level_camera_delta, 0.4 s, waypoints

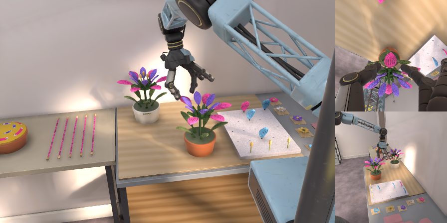R 49 619 1197, 17 97 -16, 78 -4 62, 51, tips 0 -38 176, 30 125 157, 0 36 178, -30 125 157. Camera 864, -2 51 86, 100 3 0

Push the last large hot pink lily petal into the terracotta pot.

R498482513501490499501t500500500i500500500m500501500r500500500
